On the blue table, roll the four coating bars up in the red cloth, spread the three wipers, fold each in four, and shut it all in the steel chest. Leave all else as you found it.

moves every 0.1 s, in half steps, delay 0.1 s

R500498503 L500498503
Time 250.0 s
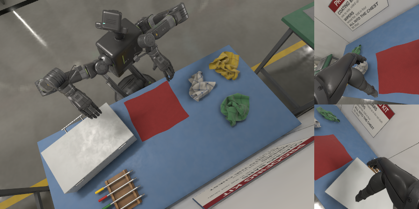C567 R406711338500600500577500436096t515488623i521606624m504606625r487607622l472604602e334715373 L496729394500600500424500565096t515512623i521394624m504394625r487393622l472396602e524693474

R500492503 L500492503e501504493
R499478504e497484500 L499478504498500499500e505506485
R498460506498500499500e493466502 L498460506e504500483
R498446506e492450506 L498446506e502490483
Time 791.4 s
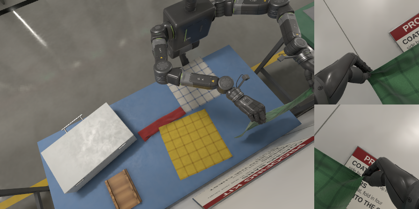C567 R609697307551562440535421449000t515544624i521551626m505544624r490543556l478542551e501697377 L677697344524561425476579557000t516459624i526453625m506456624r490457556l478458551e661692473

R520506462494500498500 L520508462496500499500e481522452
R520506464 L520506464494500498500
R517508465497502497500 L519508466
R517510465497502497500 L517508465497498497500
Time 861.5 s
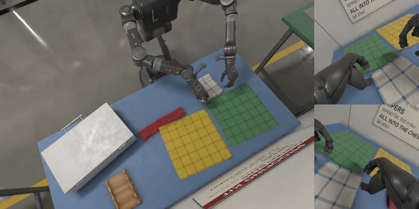C567 R563772379525597507552493415034t515523624i524571625m506571625r490541566l479539560e463723423 L600772400481597483457507590033t515477624i524429625m506429626r490460566l479461559e601701504

R502508531500502513500 L514494520502500494500e517514517
R506512545500504518500 L522494527502500494500
R509512550499504520500 L525492529502500494500
R506516548499504520500 L524492531504500493500
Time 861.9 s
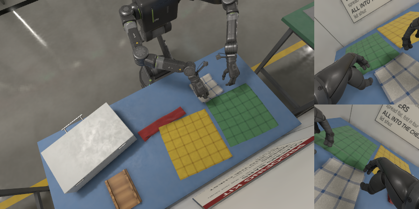C567 R564775386514599506551498414034t515523624i524571625m506571625r490541566l479539560e467721424 L604771404485598485457507590033t515477624i524429625m506429626r490460566l479461559e605701509

R505514549501502520500 L524490531504498493500
R504516548501504520500 L521490528504498493500
R506516548499504520500 L523490528504500493500e515506526
R504514541498502514500 L521494528505500494500
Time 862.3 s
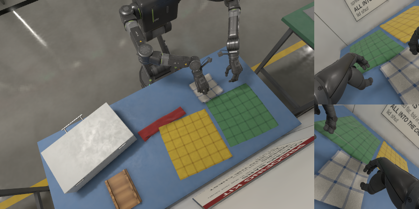C567 R565779396500600506548505413034t515523624i524571625m506571625r490541566l479539560e474721427 L610770410490599487457507590033t515477624i524429625m506429626r490460566l479461559e607700514

R499510528 L521496528505498497500
R494510519 L517494526505496497500
R494510516502500501500e502498501 L516496524508496497500
R495510515 L516498524508496497500
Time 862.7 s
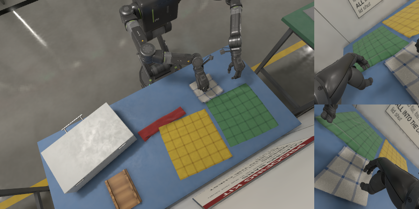C567 R565782401497600506548507412034t515523624i524571625m506571625r490541566l479539560e475721427 L614770415493599491455504589033t515477624i524429625m506429626r490460566l479461559e609699517

R497506516 L519498524508496497500
R496508517 L519498527507496495500
R496508517 L516496524505496497500
R495510512 L511496518505498497500
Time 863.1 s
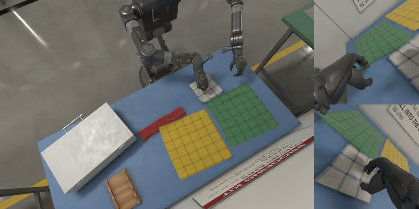C567 R564784404497600506548507413034t515523624i524571625m506571625r490541566l479539560e475722427 L619770421495600496453501588033t515477624i524429625m506429626r490460566l479461559e611698520

R498512506 L503496508
R497514500
R497516500
R497514500
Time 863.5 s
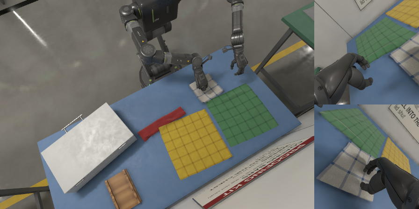C567 R564787404496600506548507412034t515523624i524571625m506571625r490541566l479539560e475723428 L620770421496600498453500588033t515477624i524429625m506429626r490460566l479461559e611698520

R497514503
R497510503
hold
hold
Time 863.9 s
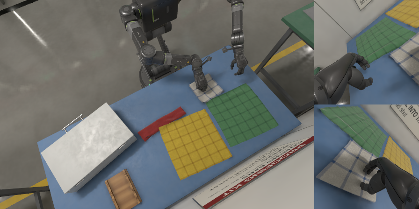C567 R564789405497600506548507413034t515523624i524571625m506571625r490541566l479539560e475725428 L620770421496600497453500588033t515477624i524429625m506429626r490460566l479461559e611698520

hold
R497498500
hold
L497498500
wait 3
R487498502
R479498506
R472498508
R472498508
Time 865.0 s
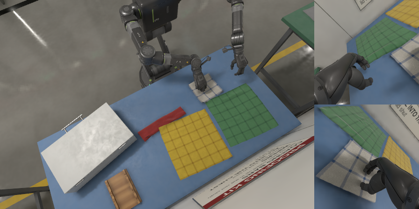C567 R562789405497600506548507412034t515523624i524571625m506571625r490541566l479539560e472725426 L620770421496600497453500588033t515477624i524429625m506429626r490460566l479461559e611698520

R472498508
R474498509
R472498508
R474498506
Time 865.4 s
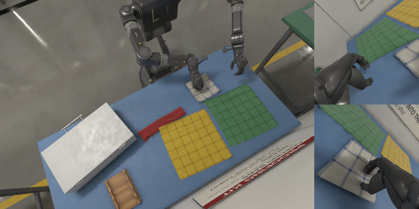C567 R557789407497600506548507413034t515523624i524571625m506571625r490541566l479539560e467725425 L620770421496600497453500588033t515477624i524429625m506429626r490460566l479461559e611698520

R474498506e480492493
R472498508
R468498504
R462498501
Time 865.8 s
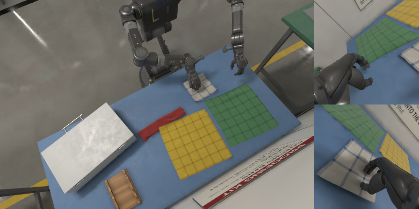C567 R552789408497600506548507412034t515523624i524571625m506571625r490541566l479539560e462723423 L620770421496600497453500588033t515477624i524429625m506429626r490460566l479461559e611698520

R460498500
R460498500
R459498499
R459498499
